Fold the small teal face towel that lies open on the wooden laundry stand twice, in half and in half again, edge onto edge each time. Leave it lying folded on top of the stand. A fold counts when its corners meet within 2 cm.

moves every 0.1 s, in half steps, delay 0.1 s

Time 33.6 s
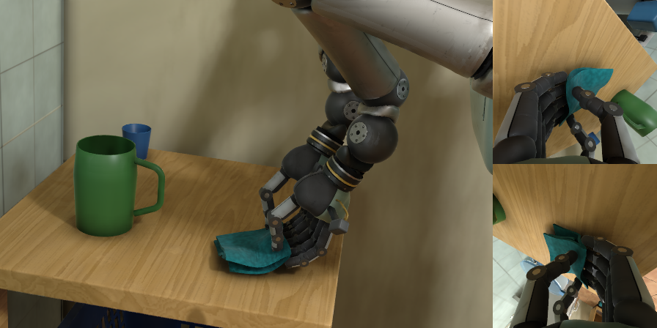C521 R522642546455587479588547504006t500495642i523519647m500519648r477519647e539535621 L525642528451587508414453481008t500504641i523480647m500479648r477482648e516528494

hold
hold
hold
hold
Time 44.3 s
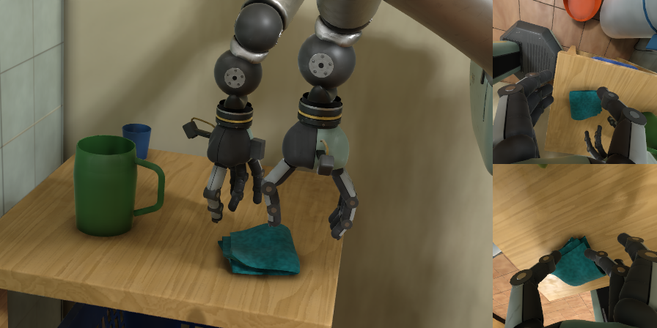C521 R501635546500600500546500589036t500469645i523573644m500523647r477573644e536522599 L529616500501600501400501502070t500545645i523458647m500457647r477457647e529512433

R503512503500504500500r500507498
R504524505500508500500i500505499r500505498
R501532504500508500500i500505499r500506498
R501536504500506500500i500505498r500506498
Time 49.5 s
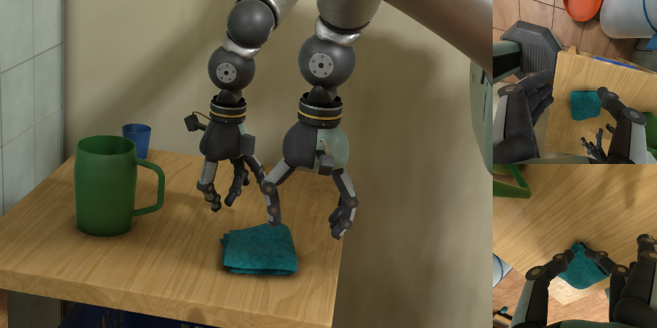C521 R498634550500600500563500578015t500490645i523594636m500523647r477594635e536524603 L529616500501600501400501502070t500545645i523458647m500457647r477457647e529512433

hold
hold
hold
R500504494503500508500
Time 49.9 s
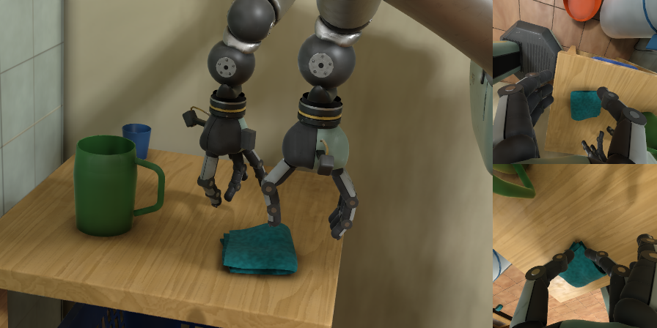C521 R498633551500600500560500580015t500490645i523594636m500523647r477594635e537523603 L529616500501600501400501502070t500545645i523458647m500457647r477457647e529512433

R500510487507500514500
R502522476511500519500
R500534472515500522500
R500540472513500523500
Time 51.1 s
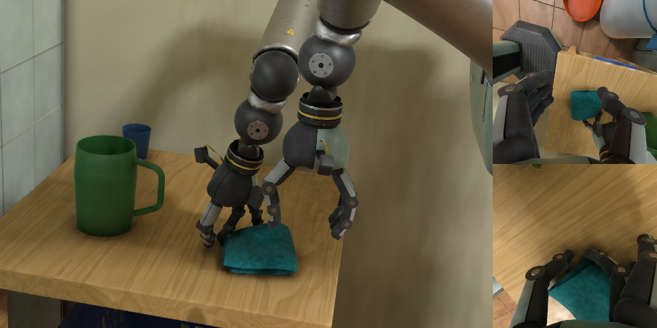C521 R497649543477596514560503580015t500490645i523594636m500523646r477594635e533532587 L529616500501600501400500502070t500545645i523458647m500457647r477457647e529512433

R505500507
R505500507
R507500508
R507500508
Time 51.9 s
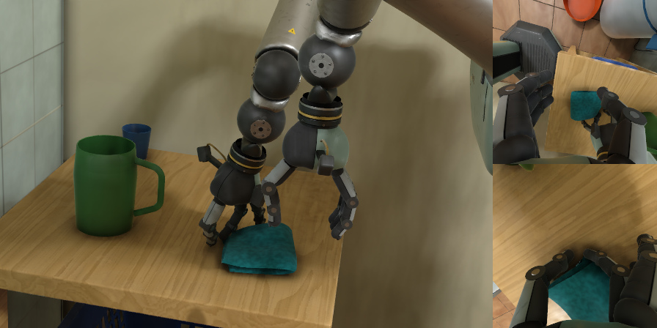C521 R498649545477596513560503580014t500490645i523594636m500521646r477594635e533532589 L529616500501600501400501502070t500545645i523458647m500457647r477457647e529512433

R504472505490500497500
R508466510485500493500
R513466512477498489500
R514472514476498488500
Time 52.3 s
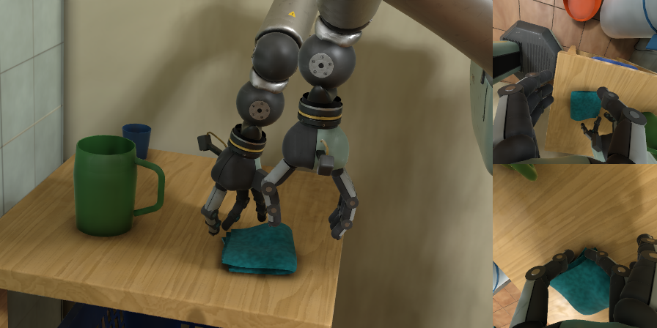C521 R499643546481598505560508580015t500490645i523594636m500523646r477594635e534528595 L529616500501600501400501502070t500545645i523458647m500457647r477457647e529512433

R510480511478498487500
R506490504486498492500
hold
R502498499
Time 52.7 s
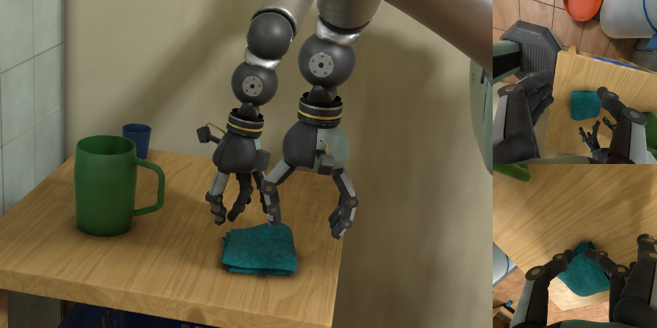C521 R501640547487599492560514579015t500490645i523594636m500523646r477594635e537527609 L529616501501600501400501502070t500545645i523458647m500457647r477457647e529512433

hold
R503498501502498499500
R504500500509492501500
R508502499517484505500
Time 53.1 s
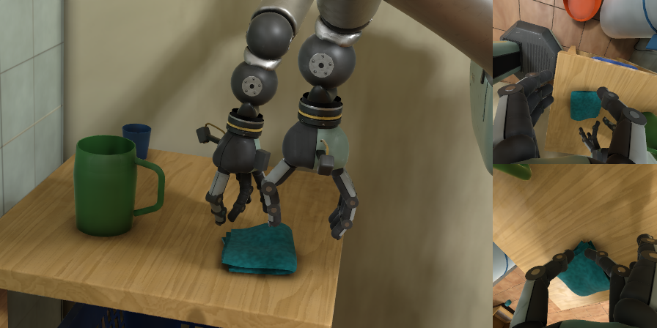C521 R501640547488599493559513580015t500490645i523594636m500523646r477594635e537527608 L529616500501600501400500502070t500545645i523458647m500457647r477457647e529512433

R509506497521478505500
R511510496522476502500
R509516495522476501500
R508520497522476501500
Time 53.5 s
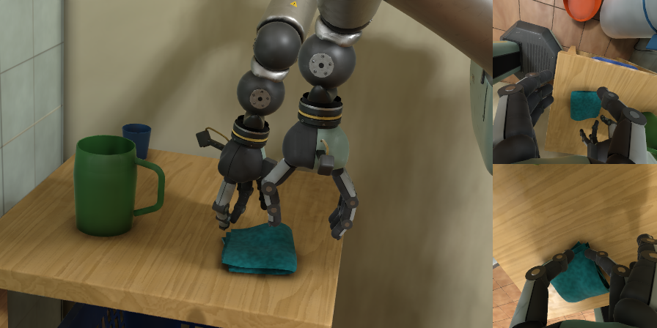C521 R502642547486599506545501589015t500490645i523594636m500523646r477594635e535525598 L529616500500600501400500502070t500545645i523458647m500457647r477457647e529512433

R508522499518480497500
R506522500514488497500
R504522500508494497500
R503516501
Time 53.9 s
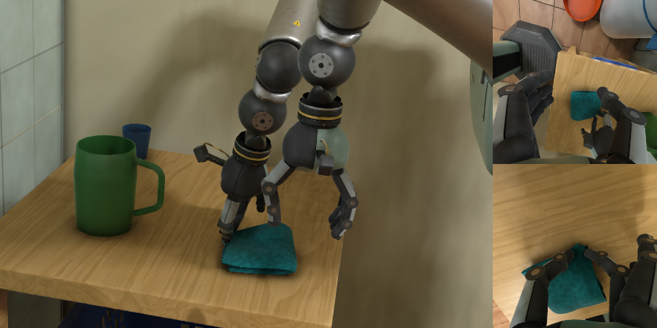C521 R503647546486598516533489594015t500490645i523594636m500523646r477594635e534527587 L529616500501600501400500502070t500545645i523458647m500457647r477457647e529512433

R503512501
R501510504
R501510504
hold
hold
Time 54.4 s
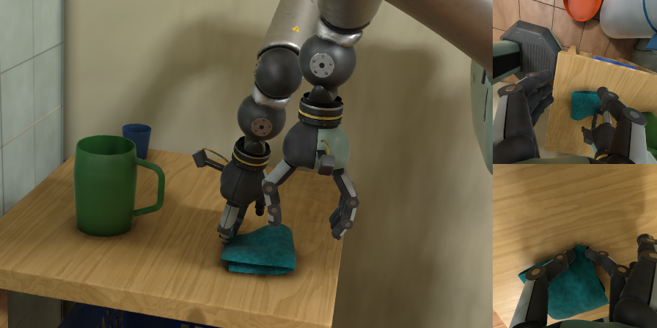C521 R503648546486598517532489594014t500492644i523594636m500524646r477594635e533528586 L529616500500600501400500502070t500545645i523458647m500457647r477457647e529512433

Rt500509496m500497500
hold
hold
hold
hold
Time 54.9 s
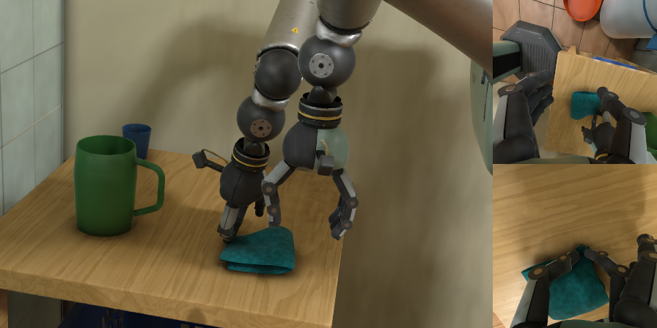C521 R503649546486598517532488594006t500499640i523594636m500523647r477594635e533529586 L529616500501600501400501502070t500545645i523458647m500457647r477457647e529512433

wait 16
R504496505
R504488505498502501500
R501480504496506501500
R500472504494508500500
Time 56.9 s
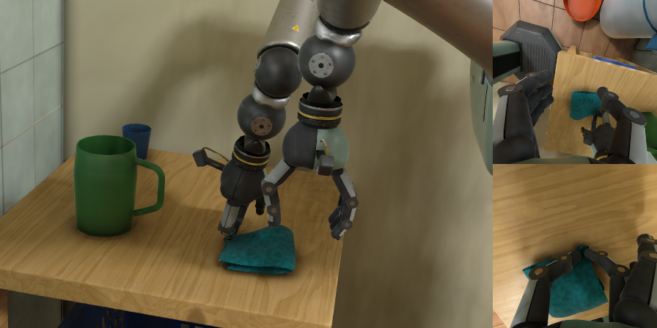C521 R503648546486598517533489594005t500500640i523594636m500522647r477594635e534528586 L529616500501600501400501502070t500545645i523458647m500457647r477457647e529512433

R498464507489514498500
R497460510483520495500e508480546
R496462512482522492500
R497470510485518493500
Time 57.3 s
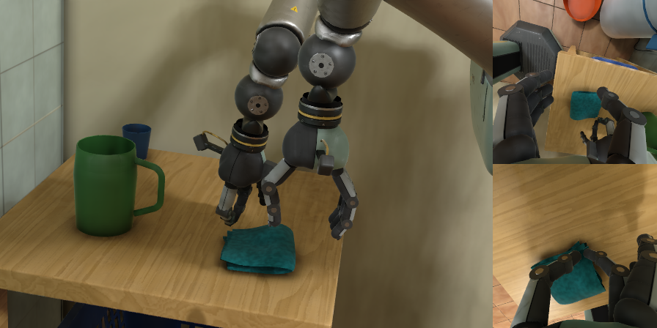C521 R503641547489599510542495591003t500501640i523594636m500521647r477594635e535524594 L529616500500600501400500502070t500545645i523458647m500457647r477457647e529512433

R500484504490510497500
R501496502
hold
hold
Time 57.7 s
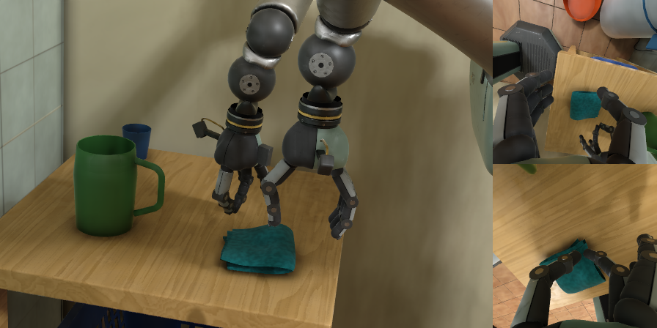C521 R502637548493600504550500587003t500501640i523594636m500521647r477594635e536523600 L529616500501600501400501502070t500545645i523458647m500457647r477457647e529512433

Rt500495503m500503500
Rt500488505
hold
hold
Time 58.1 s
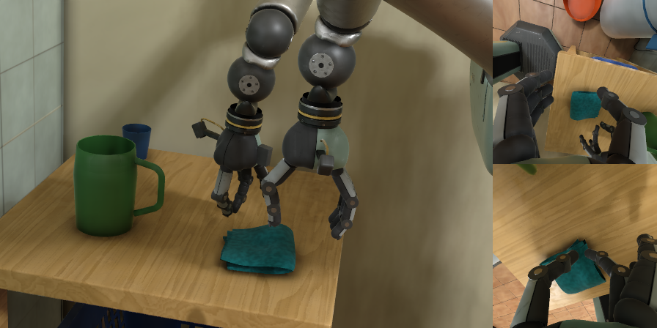C521 R502637549493600504550500587011t500495643i523594636m500523647r477594635e536523600 L529616500501600501400501502070t500545645i523458647m500457647r477457647e529512433

hold
hold
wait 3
R503496501501510497500
R503496503502522493500
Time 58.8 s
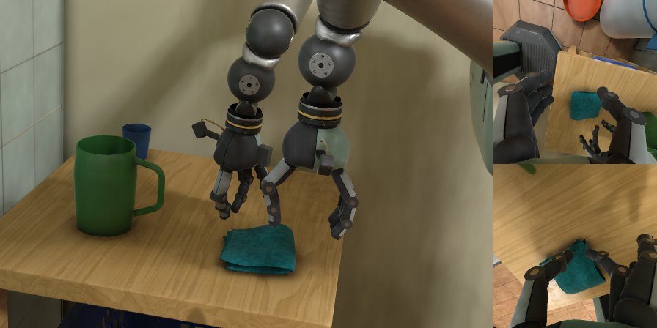C521 R502637548493600504550500587017t500489645i523594636m500524647r477594635e536523600 L529616500501600501400501502070t500545645i523458647m500457647r477457647e529512433

R503498503503528490500
R502498506504532488500
R504498505504532488500
R503500503504532488500
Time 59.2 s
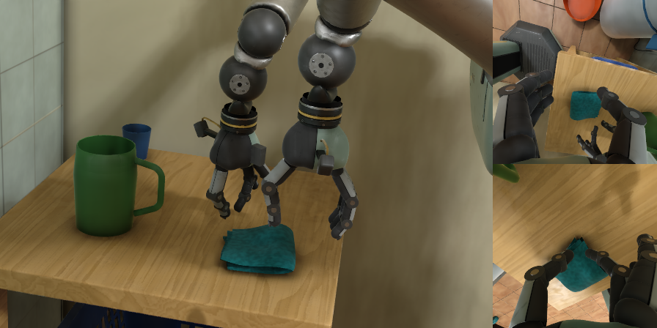C521 R502637549499600506563496578017t500489645i523594636m500524647r477594635e535525598 L529616500501600501400500502070t500545645i523458647m500457647r477457647e529512433

R503502503504532488500
R501504504504534488500
R502506506505532490500
R502508506505534490500
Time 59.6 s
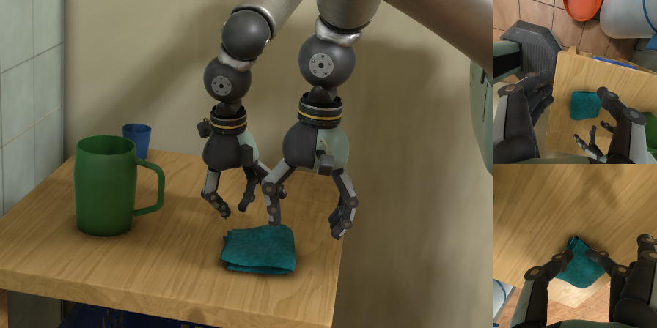C521 R503637550512599508581486557017t500489645i523594636m500524647r477594635e534529596 L529616500501600501400500502070t500545645i523458647m500457647r477457647e529512433

R503510503504532488500
R501512504504532488500
R501514504503532490500
R501516504503530490500
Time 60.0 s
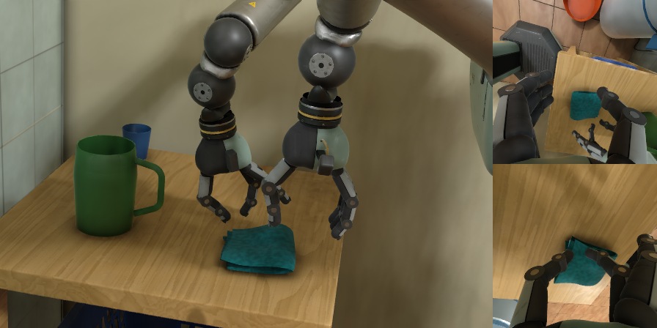C521 R503640550522597508591476535017t500489645i523594636m500524647r477594635e532534593 L529616500500600501400500502070t500545645i523458647m500457647r477457647e529512433

R501518504503526490500
R501520502504520492500
R503520501502512495500
R503518501501506497500
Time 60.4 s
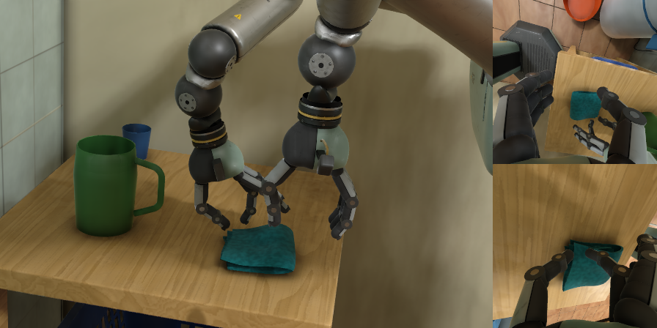C521 R503644551530595505594469516017t500489645i523594636m500524647r477594635e531540591 L529616500500600501400500502070t500545645i523458647m500457647r477457647e529512433

R503514501500504500500
R503510501
hold
hold
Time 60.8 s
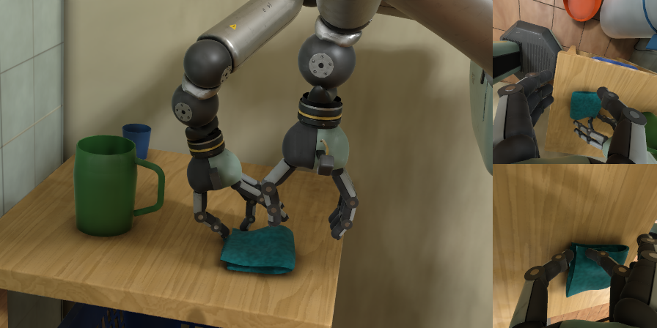C521 R503647551532595504594468512017t500489645i523594636m500524647r477594635e531543590 L529616500501600501400500502070t500545645i523458647m500457647r477457647e529512433

hold
hold
Rm500492500
hold
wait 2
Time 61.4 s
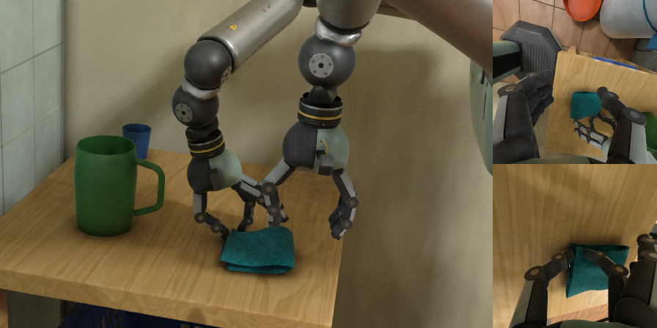C521 R503648551531595504594468513013t500489645i523594636m500519647r477594635e531543590 L529616500501600501400501502070t500545645i523458647m500457647r477457647e529512433

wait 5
R503492501
R503484501499498503500
R502476499498488507500
R504472499498478511500
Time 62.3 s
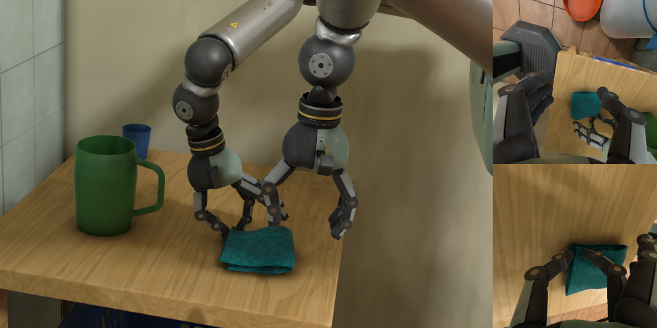C521 R503646551531595504594469513011t500489645i523594636m500517647r477594635e531542591 L529616500501600501400501502070t500545645i523458647m500457647r477457647e529512433

R508472499497472516500
R509474501494470519500
R509480501492468520500
R507486502493468522500e510468526
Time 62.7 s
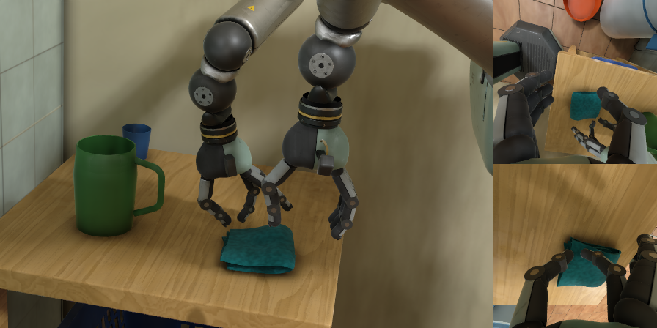C521 R504641550519598507593480532010t500489645i523594636m500517647r477594635e532535596 L529616500501600501400501502070t500545645i523458647m500457647r477457647e529512433

R507492502494468519500
R507494502496480512500
hold
hold
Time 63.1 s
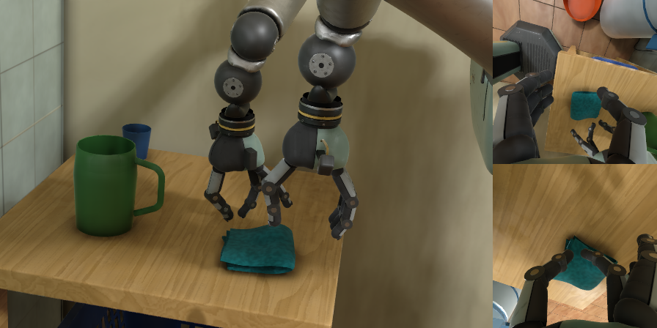C521 R504639550505600505586493551010t500489645i523594636m500517647r477594635e534529601 L529616500501600501400500502070t500545645i523458647m500457647r477457647e529512433

R503500501496492508500
R504502500490484514500
R505506502486478520500
R505510502484476521500
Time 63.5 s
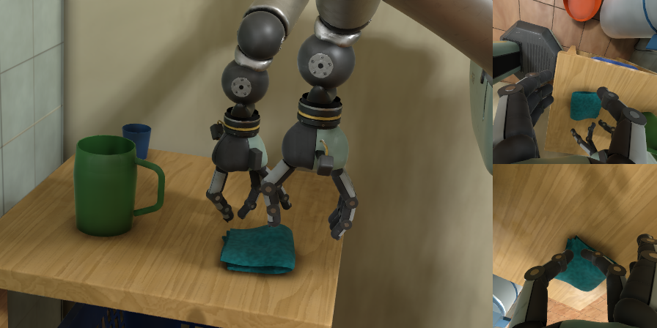C521 R505639550499600502583500556010t500489645i523594636m500517647r477594635e535528605 L529616500501600501400501502070t500545645i523458647m500457647r477457647e529512433

R503516501485478518500
R503520501488482513500
R503518501492490507500
R503514501495494504500
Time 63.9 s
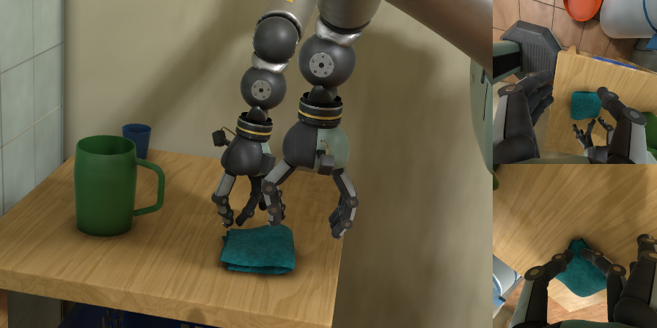C521 R505643550487599490572516568010t500489645i523594636m500517647r477594635e537530614 L529616501501600501400500502070t500545645i523458647m500457647r477457647e529512433

R502508499
R499502498
R497500497
R496500495
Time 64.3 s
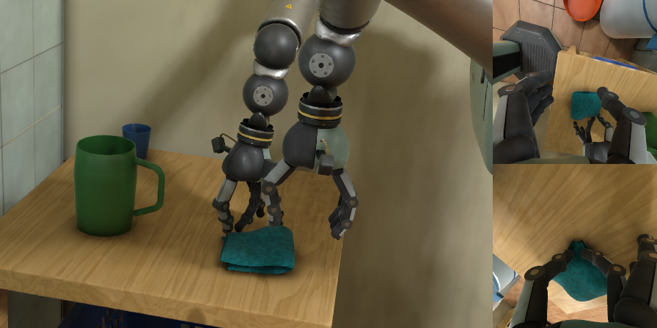C521 R505645550486598488569519569010t500489645i523594636m500517647r477594635e537532616 L529616500501600501400500502070t500545645i523458647m500457647r477457647e529512433

R498500494
R499498496
R499494498
R500488500
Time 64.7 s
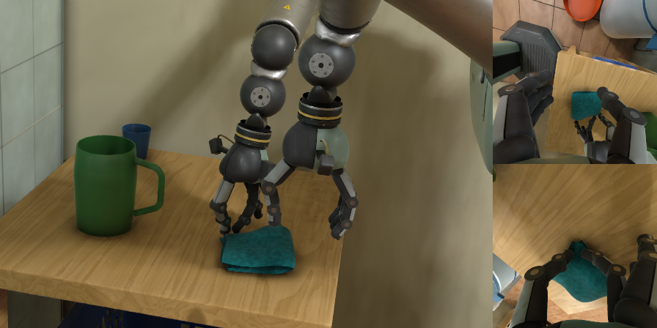C521 R504645549486598488570519569010t500489645i523594636m500517647r477594635e537532615 L529616500501600501400501502070t500545645i523458647m500457647r477457647e529512433

R503476501504500499500
R504466505506500493500
R506460511509500490500
R508458516511500490500
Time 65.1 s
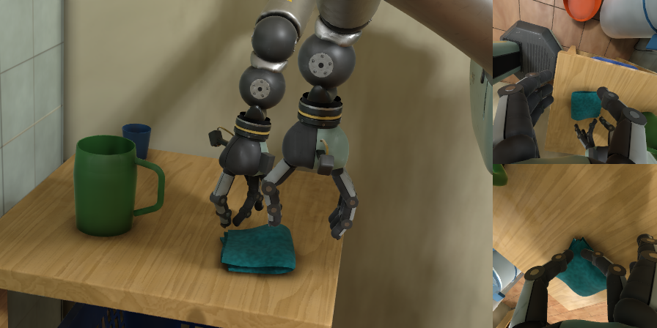C521 R504641549488599490570516570010t500489645i523594636m500517647r477594635e537529614 L529616500501600501400501502070t500545645i523458647m500457647r477457647e529512433

R508462516510500492500
R509472514506500493500
R506486511
hold
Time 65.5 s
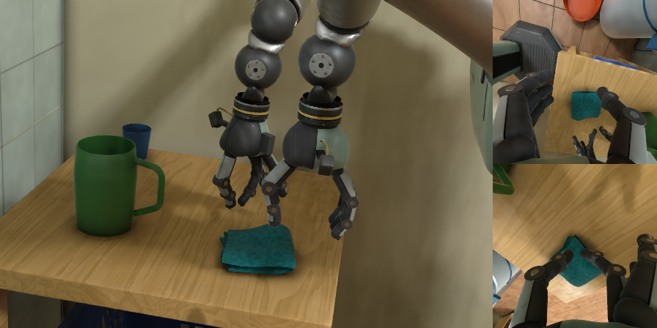C521 R505633552494600496570507571010t500489645i523594636m500517647r477594635e539524612 L529616500501600501400500502070t500545645i523458647m500457647r477457647e529512433

hold
hold
R501500497504510499500
R499504496505520496500
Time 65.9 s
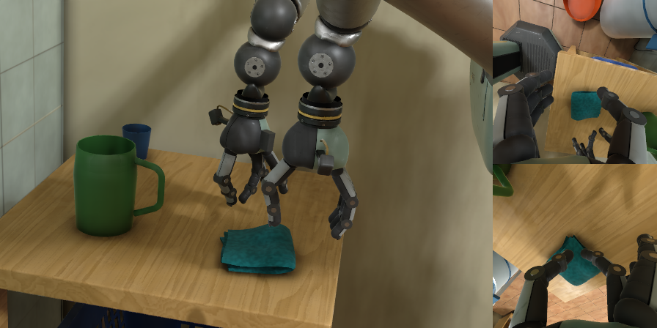C521 R505633553494600497570506571010t500489645i523594636m500517647r477594635e539523612 L529616500501600501400501502070t500545645i523458647m500457647r477457647e529512433

R496508495506526493500e487510466
R492512496508530488500e485514461
R490514497509530484500e482524451
R490518495509530479500e482528447
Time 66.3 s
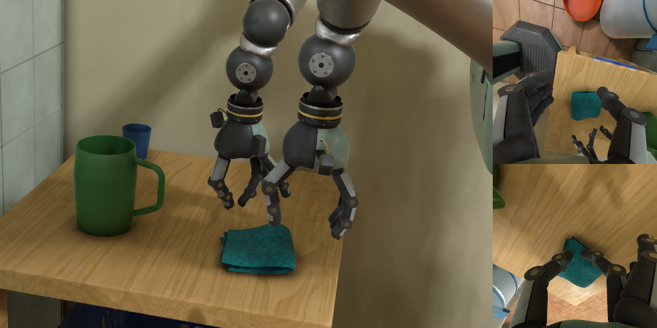C521 R504635552500600502582499557010t500489645i523594636m500517647r477594635e536525606 L529616500500600501400500502070t500545645i523458647m500457647r477457647e529512433

R490522495509526478500
R492522496509522478500
R495522498508514480500
R497520497507508485500
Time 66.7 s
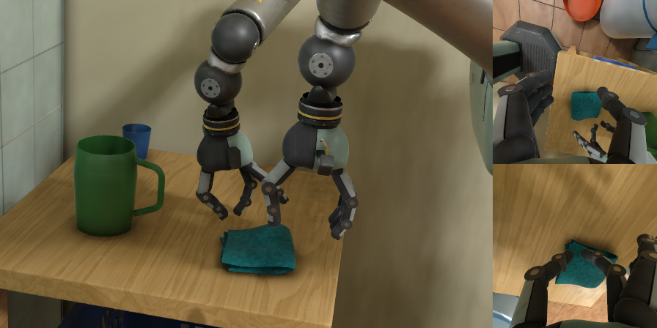C521 R502639551517598508590481539010t500489645i523594636m500517647r477594635e533532595 L529616500500600501400500502070t500545645i523458647m500457647r477457647e529512433

R497514499505504490500
R500506500502500495500
hold
R503500503500500500500
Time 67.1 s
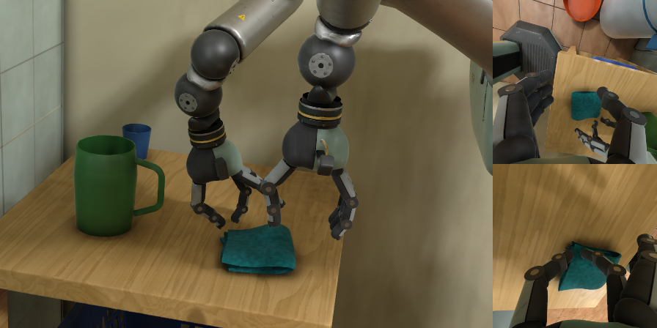C521 R501643551526596511589472535010t500489645i523594636m500517647r477594635e532536586 L529616500501600501400500502070t500545645i523458647m500457647r477457647e529512433

hold
R503500501
hold
hold
R502506499503496501500
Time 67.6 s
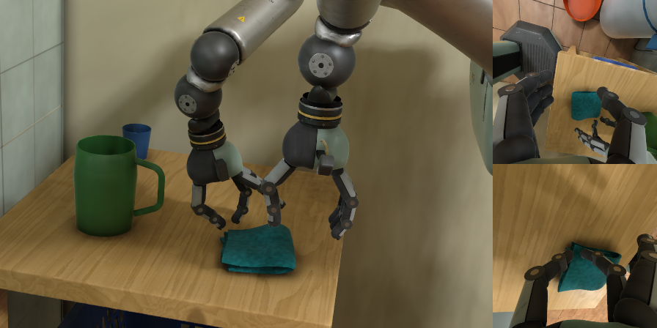C521 R501643551527596511589471534010t500489645i523594636m500517647r477594635e532537586 L529616500501600501400501502070t500545645i523458647m500457647r477457647e529512433

R503514497507492502500
R503520497505492502500
R501520497
R503516501
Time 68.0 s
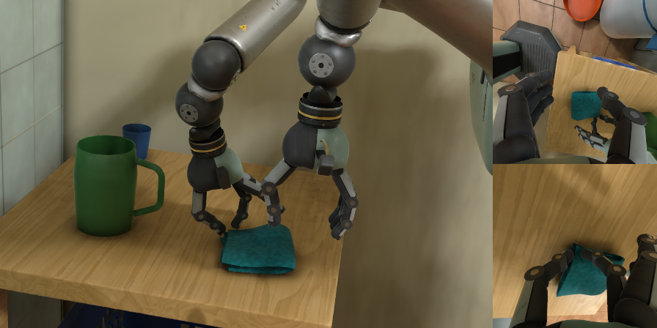C521 R501646550525596515588471537010t500489645i523594636m500517647r477594635e532538583 L529616500501600501400501502070t500545645i523458647m500457647r477457647e529512433

R503512501
R503508503500502500500
R501504504500508500500
R502502506500516500500
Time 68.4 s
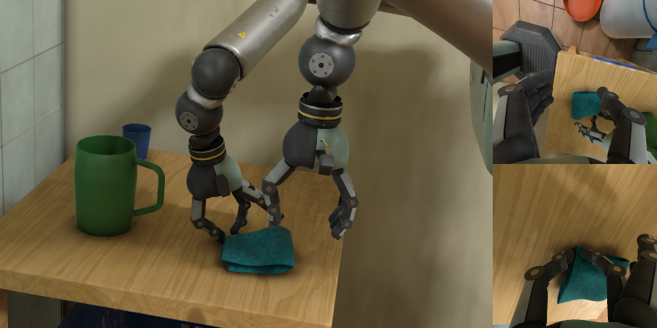C521 R501649550525596515588471537009t500490644i523594636m500517647r477594635e531540582 L529616500500600501400500502070t500545645i523458647m500457647r477457647e529512433

R500502506500522500500
R501502508500528500500
R501502508500530500500
R501502508500528500500
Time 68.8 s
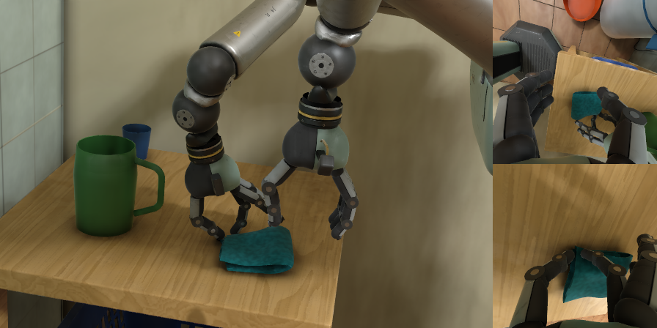C521 R501649550527596511593471523009t500490644i523594636m500517647r477594635e531542585 L529616500501600501400501502070t500545645i523458647m500457647r477457647e529512433

R503500508500524500500
R503498508500516500500
R502496506500508500500
R503486503
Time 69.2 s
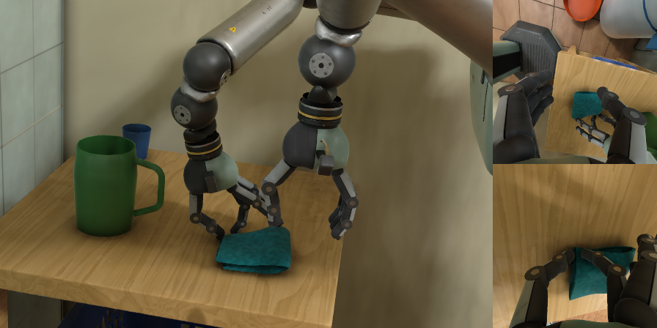C521 R501649551528596506595471508009t500491644i523594636m500517647r477594635e531543589 L529616500501600501400501502070t500545645i523458647m500457647r477457647e529512433

R503474501501500502500
R505462502500494506500
R508456505498486511500
R512454510497480516500
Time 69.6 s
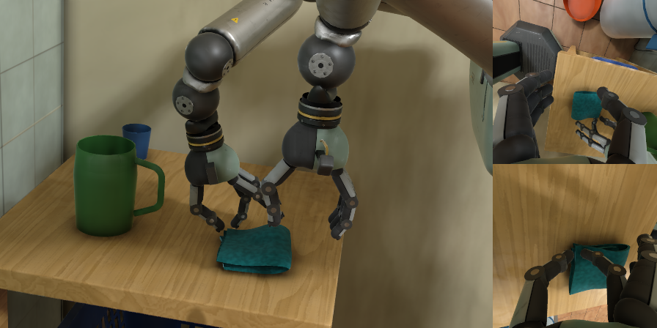C521 R501644552527596506596473508010t500489645i523594636m500517647r477594635e531540592 L529616500501600501400501502070t500545645i523458647m500457647r477457647e529512433

R515456512496476518500
R514464510496476518500
R514474508497478516500
R508486504497488510500
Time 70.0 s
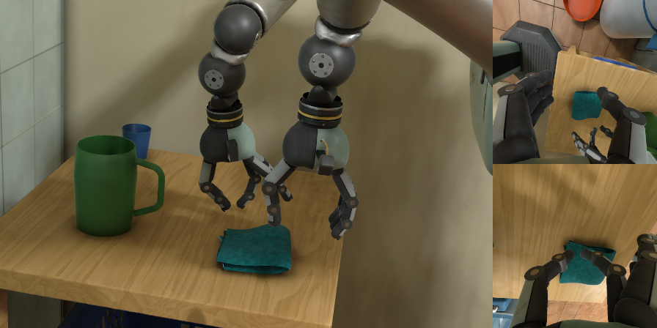C521 R503635554513599507596486524010t500489645i523594636m500517647r477594635e534530601 L529616500501600501400501502070t500545645i523458647m500457647r477457647e529512433

R503494503499496503500
hold
hold
hold
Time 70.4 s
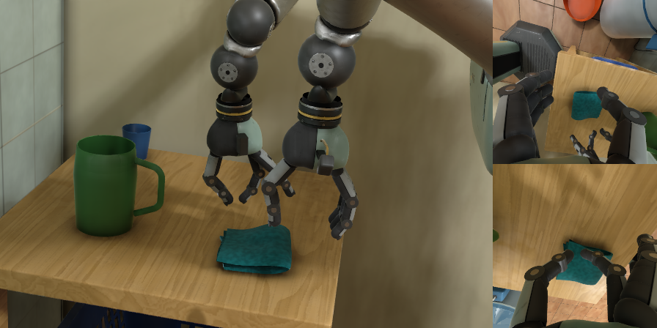C521 R504633554508599507595490530010t500489645i523594636m500517647r477594635e535528604 L529616500501600501400501502070t500545645i523458647m500457647r477457647e529512433

hold
R503500503
hold
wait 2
R506486504t500474500i500447512m500519500r500447512
